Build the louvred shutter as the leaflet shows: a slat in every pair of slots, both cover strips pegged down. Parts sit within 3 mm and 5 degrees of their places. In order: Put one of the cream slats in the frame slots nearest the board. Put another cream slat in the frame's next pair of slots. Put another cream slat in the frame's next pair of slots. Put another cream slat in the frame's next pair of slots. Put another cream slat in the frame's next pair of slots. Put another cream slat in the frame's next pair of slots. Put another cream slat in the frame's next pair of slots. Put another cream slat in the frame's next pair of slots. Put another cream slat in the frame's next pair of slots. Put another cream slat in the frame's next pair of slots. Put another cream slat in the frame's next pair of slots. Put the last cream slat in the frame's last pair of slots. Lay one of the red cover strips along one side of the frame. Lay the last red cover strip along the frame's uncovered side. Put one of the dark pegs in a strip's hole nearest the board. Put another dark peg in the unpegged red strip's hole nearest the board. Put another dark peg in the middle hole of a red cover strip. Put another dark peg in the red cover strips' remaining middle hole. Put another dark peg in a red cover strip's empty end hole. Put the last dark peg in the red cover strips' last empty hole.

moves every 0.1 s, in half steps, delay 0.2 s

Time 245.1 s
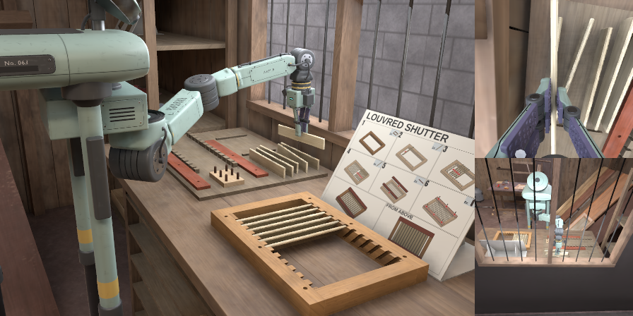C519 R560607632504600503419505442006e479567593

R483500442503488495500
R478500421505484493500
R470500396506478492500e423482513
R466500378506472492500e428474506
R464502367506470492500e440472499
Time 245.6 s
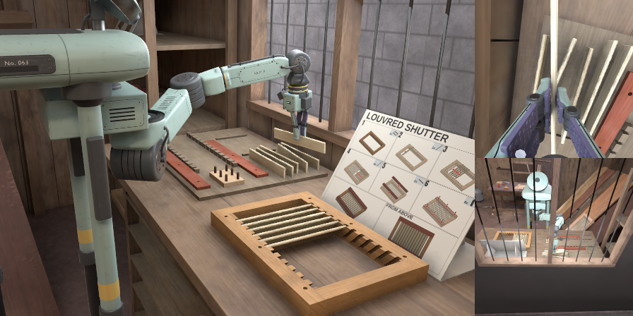C519 R556607616508599509427512432006e464565597

R462502371506472492500e456474496
R462502369507472494500e476480495
R464502367509470494500e498494498
R470502367509468496500e521484491
R476502366511468495500e541470482
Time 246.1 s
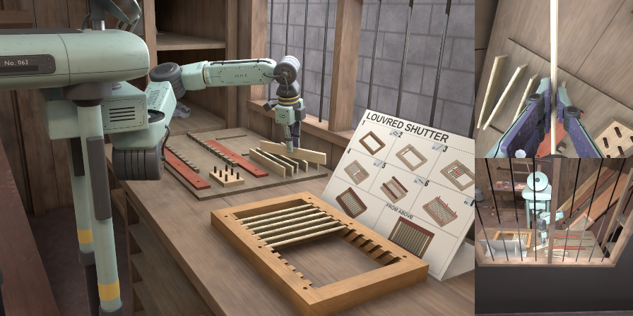C519 R546607582511597520448523417006e453559596

R482500365511468495500e569478480
R485502360513466495500e592474471
R492502366514466497500e611468454
R496502366514466499500e630474440
R502502364515464501500
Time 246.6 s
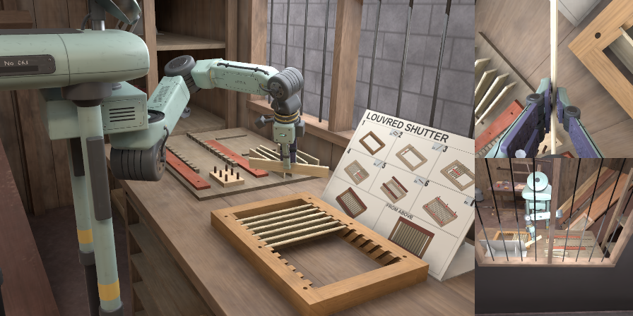C519 R541608547508593535476536410006e472551589

R510502362515464501500
R516500365516462500500e639494388
R521502366516462500500
R527504365517462502500
R529502368517462502500
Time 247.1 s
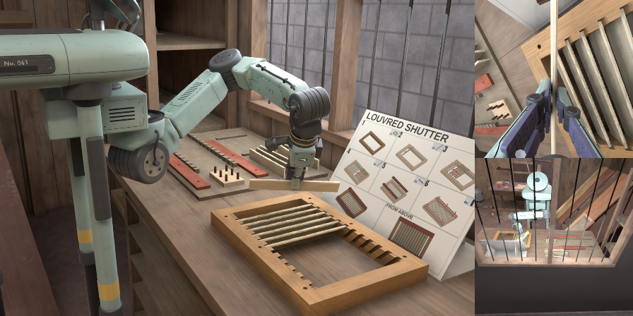C519 R544608512493587549506549413006e507548562

R534504369515462503500e572498346
R537510373515464505500e549490337
R534516388513468503500e530492352
R527524412509476502500e519506383
R518532445504484501500e512514427
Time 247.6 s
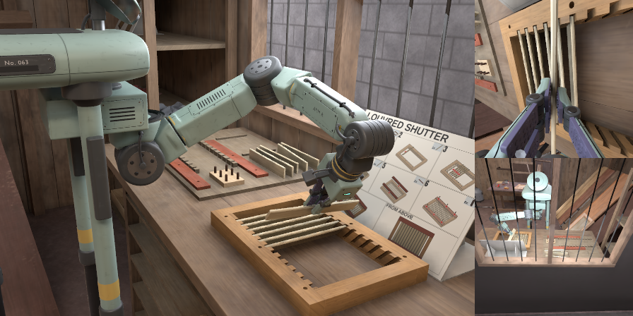C519 R552610479472578556530563428006e525547522

R510534473500492500500e511518467
R505522493
hold
R500500502500500500500
hold
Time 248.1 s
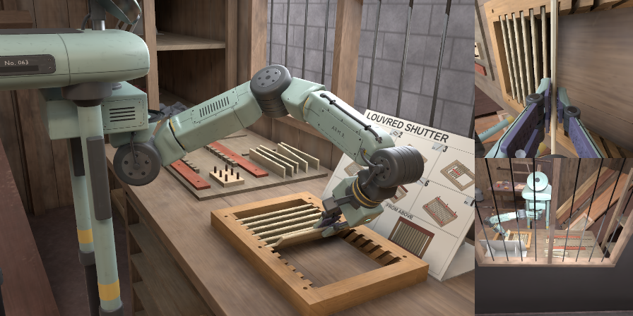C519 R555616471467577555535564432006e527550512

R500502500
R499504496
R499506494
R498510500500500502500
R498514509500498502500
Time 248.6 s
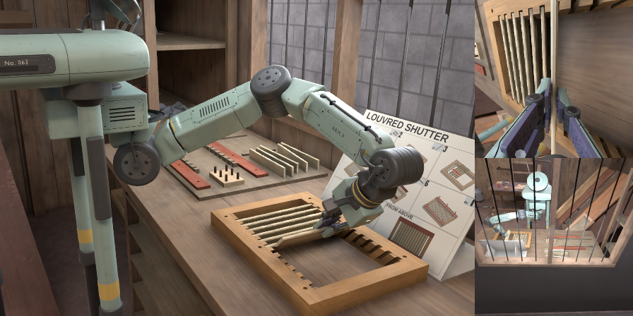C519 R554617470467577555535564432006e528551511

R496516511498498502500
R496514511498498502500
R498512509
R500510508502500498500
R496510509501504496500
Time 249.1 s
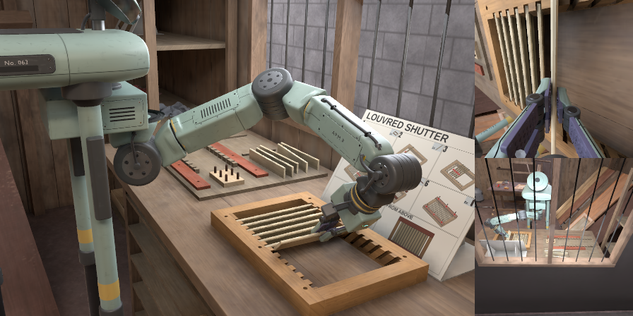C519 R554620473465576554535565432006e528553514

R492514512503506495500
R489524517503506495500
R487534523503504495500e495494515
R485534526
R488526521
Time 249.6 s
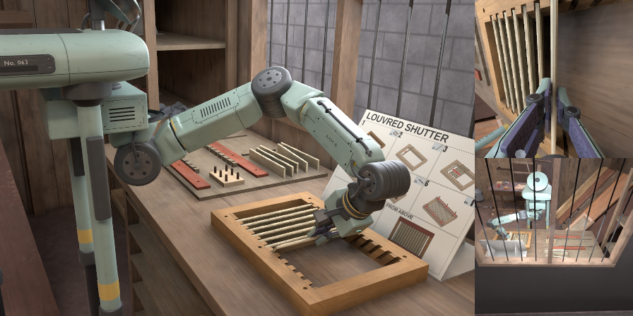C519 R551626477470576558535565432006e528552517

R494516512
hold
hold
R500500500500500500510
R500500500500500500508
hold
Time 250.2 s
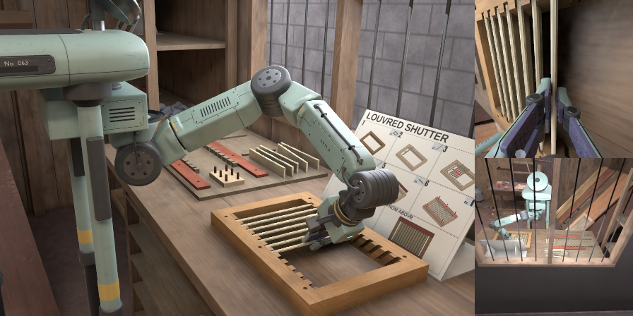C519 R550629479470576558535565432006e528552519

hold
hold
hold
R504490491
R510476481
R517456467
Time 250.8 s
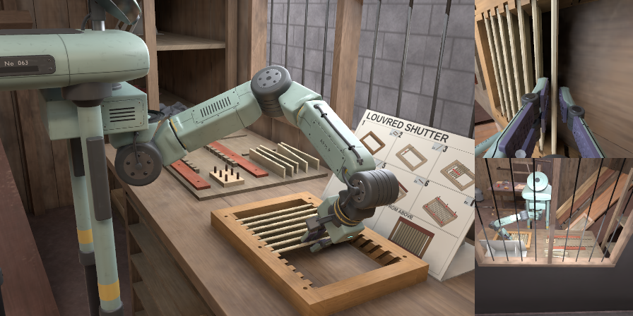C519 R550629479470576558535565432014e528552518

R523440466498498498500
R523434503493486497500e485472507
R519440557490474494508e477466563
R509462605488466491500e474482619
R500484627488466491500e467498643
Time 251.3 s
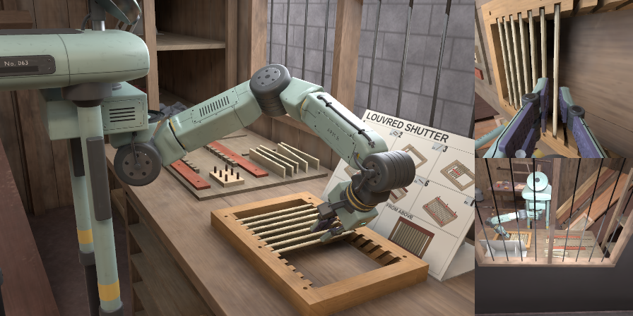C519 R555616476468578553540562433014e525547520

R498498634488466491500e459510645
R498498634488466491500e444504634
R498498634489466488500e439516629
R497496632491466488500e434518614
R498496634491466488500e427510601
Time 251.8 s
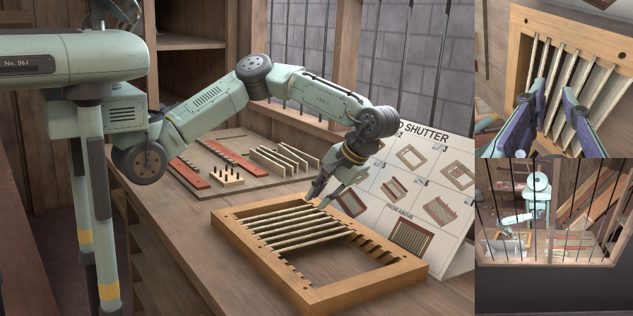C519 R555612509463587533565550442022e513548555

R498496634491466488500e421500584
R497498632493466487500e422498571
R498498634495466485500e420502563
R499496630496468484500e426504554
R497496632496468484500e430506545
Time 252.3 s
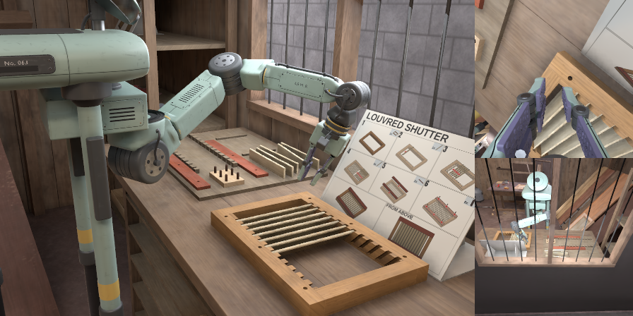C519 R554611544466593514585536462022e493550578

R498496636496466484500e435506539
R498498634496466484500e444510533
R500498633498466484500e451512528
R498498634500466484500e458514524
R498496634502466483500e466514520
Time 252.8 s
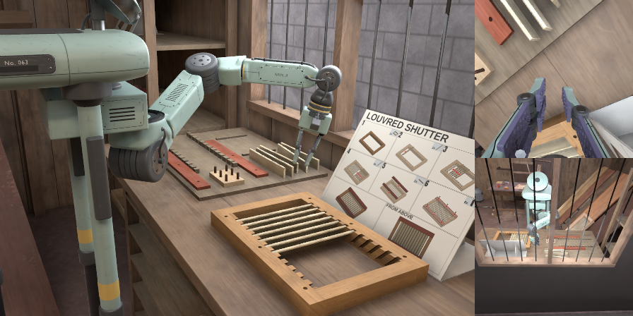C519 R554610578478597502597522489022e477552587

R498496636502466483500e473516516
R499500631504468483500e487520515
R501504629505468485500e492522512
R501510611505472487500e498522509
R500520590506478488500e502522508
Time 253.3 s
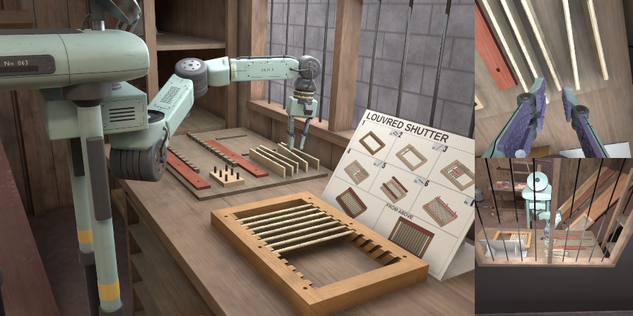C519 R553610613492600498598508519022e471557592

R500526562505486493500
R503526530503492495500
R502518510
hold
hold
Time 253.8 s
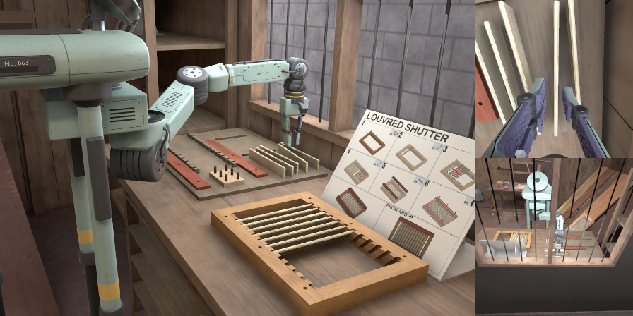C519 R553615631500600499594500534022e471562594

hold
R502510500
R502520500
R502534498
R502542498
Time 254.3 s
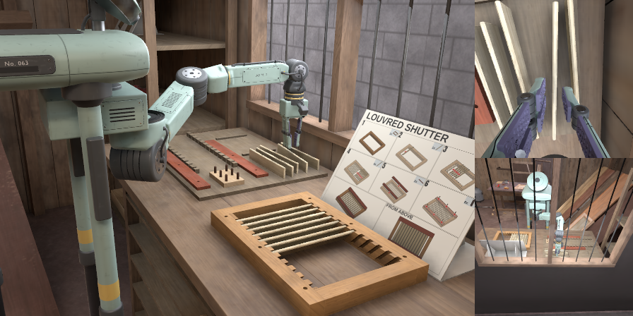C519 R553617631500600500594500534022e471563594

R502538500
R500528500
R500514500
hold
hold
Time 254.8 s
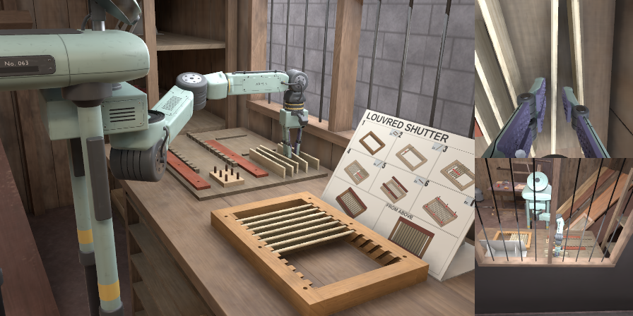C519 R553625630500600500594500534022e470567595

R500498498500500500478
hold
R500500500
hold
hold
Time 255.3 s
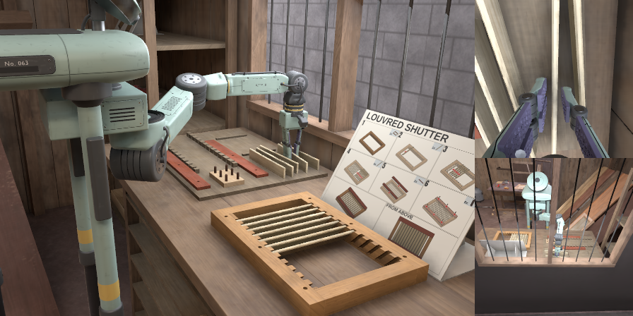C519 R553625630500600500594500534013e470567595

hold
hold
hold
R500484500e503486495
R500466500
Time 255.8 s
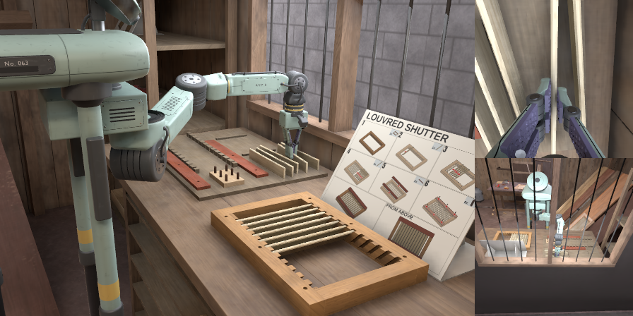C519 R554625630500600500594500534006e470567595

R502436498
R499422486498504502500
R494424446497512507500e496456484
R490448402496522511500e484454485
R488474374497528513500e481462490
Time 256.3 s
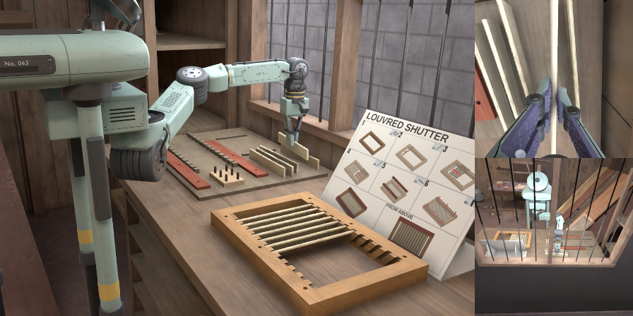C519 R553610626498600499595502530006e471559593

R485494362495532515500e490492500
R485502360496532517500e500504502
R485504364496530517500e511498495
R486502359496532517500e524486486
R488504359498532517500e533486482
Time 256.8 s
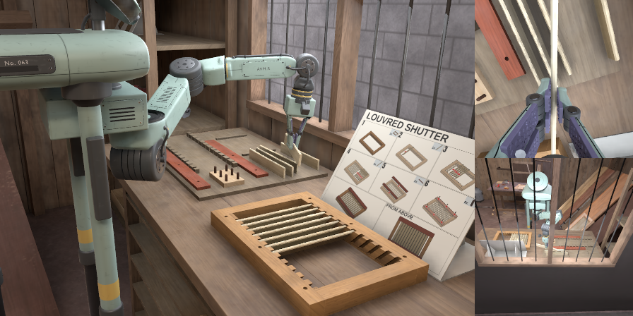C519 R550607592485599500599515504006e469554591

R492504358498532517500e547488479
R493504360500532518500e557490473
R497502359500534518500e570490466
R499504359502534518500e579492458
R503504358504534516500e587494448
